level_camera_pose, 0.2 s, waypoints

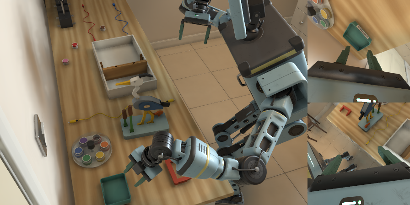R 180 781 1215, -20 77 -61, -94 2 33, 110. L -80 952 587, -50 87 -1, 64 36 -68, 52. Base. Camera 1079, 0 70 71, 100 0 0
R545695554480577439406502533110 L480738397450587499564536432052 B500500500

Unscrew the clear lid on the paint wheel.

L480738397450586499564536433052 B535520384
